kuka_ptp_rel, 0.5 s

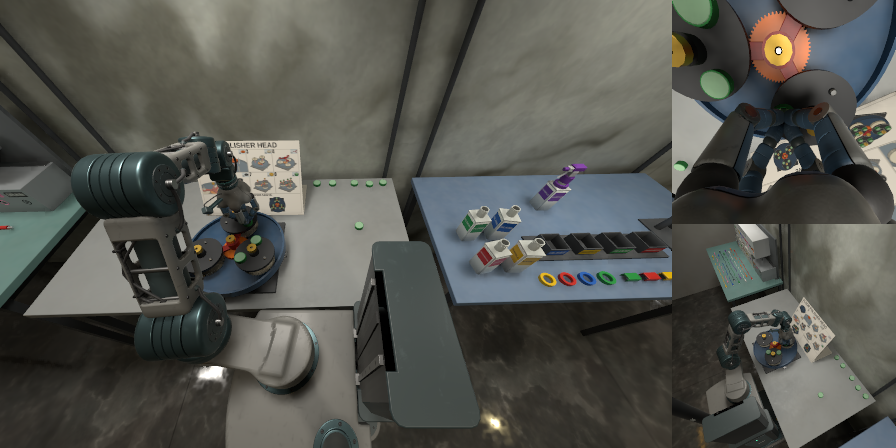R joints 8 76 23 100 -1 57 -11, 262 -419 131, 1 -1 -100, 29 -96 1, 4, tips 0 -12 157, 12 0 156, 0 11 156, -12 0 157. Torso joints 578. Base. Head -90 52. Camera -62 91 743, 0 -62 -79, -100 0 0

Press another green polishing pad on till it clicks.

PTP_REL {A1 1.10, A2 0.60, A3 -3.71, A4 -0.53, A5 -0.12, A6 4.11, A7 -1.59}
GRIP(4.1)
SET_thumb({thumb_x 0.0, thumb_y -6.8, thumb_z -0.8})
SET_index({index_x 4.5, index_y 0.0, index_z -1.3})
SET_middle({middle_x 0.0, middle_y 4.8, middle_z -1.1})
SET_ring({ring_x -4.5, ring_y 0.0, ring_z -1.4})
